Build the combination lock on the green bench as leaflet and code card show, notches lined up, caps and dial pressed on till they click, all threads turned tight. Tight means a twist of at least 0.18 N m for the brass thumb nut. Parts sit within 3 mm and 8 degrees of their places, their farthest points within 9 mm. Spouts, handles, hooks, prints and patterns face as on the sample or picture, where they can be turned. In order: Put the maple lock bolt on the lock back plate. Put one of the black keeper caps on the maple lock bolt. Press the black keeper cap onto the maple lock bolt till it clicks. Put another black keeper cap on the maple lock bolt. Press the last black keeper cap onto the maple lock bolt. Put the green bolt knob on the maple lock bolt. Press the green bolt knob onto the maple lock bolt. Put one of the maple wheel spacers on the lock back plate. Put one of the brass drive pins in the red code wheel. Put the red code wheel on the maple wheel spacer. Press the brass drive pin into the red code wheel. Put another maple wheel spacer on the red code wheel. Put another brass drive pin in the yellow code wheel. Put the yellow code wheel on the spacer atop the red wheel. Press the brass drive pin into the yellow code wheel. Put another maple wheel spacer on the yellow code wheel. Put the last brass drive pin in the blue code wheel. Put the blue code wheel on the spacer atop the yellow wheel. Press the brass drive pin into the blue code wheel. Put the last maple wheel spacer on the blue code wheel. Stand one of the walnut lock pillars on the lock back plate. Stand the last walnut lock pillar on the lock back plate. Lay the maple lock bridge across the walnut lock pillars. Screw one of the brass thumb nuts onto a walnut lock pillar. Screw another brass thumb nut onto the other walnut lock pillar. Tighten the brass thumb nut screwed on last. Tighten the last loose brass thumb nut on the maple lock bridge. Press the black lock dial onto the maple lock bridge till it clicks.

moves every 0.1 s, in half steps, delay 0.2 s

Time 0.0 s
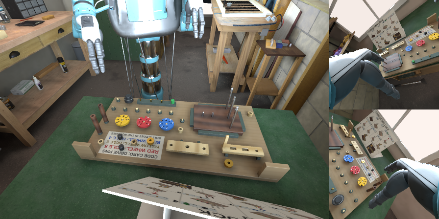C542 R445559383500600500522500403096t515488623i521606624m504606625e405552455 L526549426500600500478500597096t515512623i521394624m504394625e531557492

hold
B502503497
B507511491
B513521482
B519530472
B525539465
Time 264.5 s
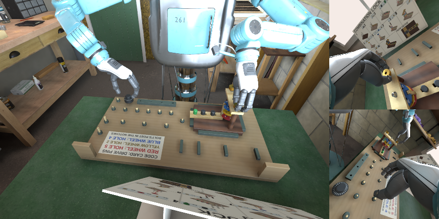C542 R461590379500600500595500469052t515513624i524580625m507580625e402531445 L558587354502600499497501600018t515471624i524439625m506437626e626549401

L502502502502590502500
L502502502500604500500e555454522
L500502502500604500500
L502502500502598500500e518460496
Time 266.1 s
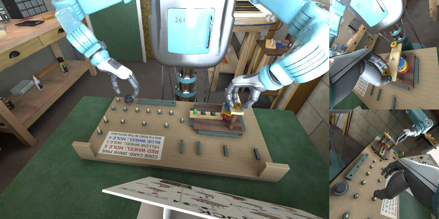C542 R461590379500600500595500469052t515513624i524580625m507580625e402530445 L558587354499600500552501414018t516471624i524438626m506437625e609534387

L498500498497610496500e436448484
L498500498500606498500e451456491
L498500498500592498500
L498500498500568498500t498489497i499506498e483476497
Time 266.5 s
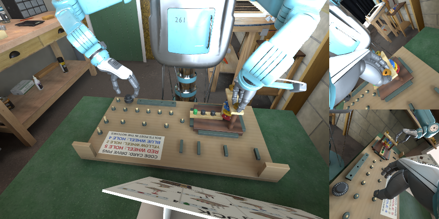C542 R461590379500600500595500469052t515513624i524580625m507580625e402531445 L558587354499600500475499403018t516471624i524438626m507437625e592526382

L498500498498536498500
Lt498489497
hold
hold
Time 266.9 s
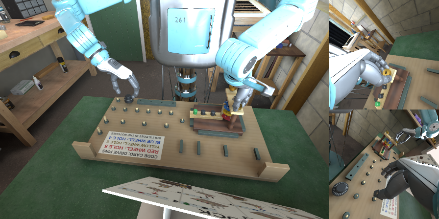C542 R461590379500600500595500469052t515513624i524580625m507580625e402531445 L558587354499600500432500427018t516471624i524438626m507437625e588520382

L496500499500492498500t499493498i499504499m500505498
L496502499500480498500t500499500i500501500m500501500
L498502498498448500500t500501500i500499500m500499500
L498500500498416500500t500502500i500499500m500499500
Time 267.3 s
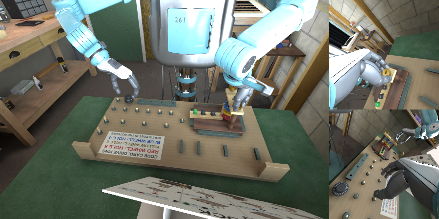C542 R461590379500600500595500469052t515513624i524580625m507580625e402531445 L558587354499600500432500427018t515471624i524438625m507437625e588520382

L498502500500400500500t500503500i500498500m500499500e533512504
L500502500500396500500t500503500i500498500m500498500
L500500500500396500500t500503500i499495499m500496499
L502500500500396500500i499495499e584504514
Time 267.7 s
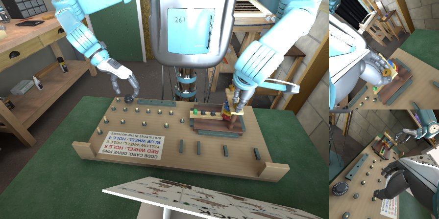C542 R461590379500600500595500469052t515513624i524580625m507580625e402531445 L558587354499600500480500402023t515473624i525435626m507434626e592523382

L502500500500398500500i499497500
L502500500500398500500
L502500502500398502500e601496537
L502500502500398502500
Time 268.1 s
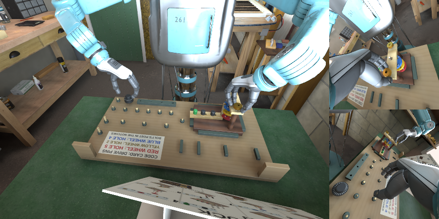C542 R461590379500600500595500469052t515513624i524580625m507580625e402530445 L558587353500600499553499415030t515475624i524430625m507431625e609524385

L502500502500396502500
L500500502500400500500e572476543
L500500502500412500500
L500500502498424502500e533462522
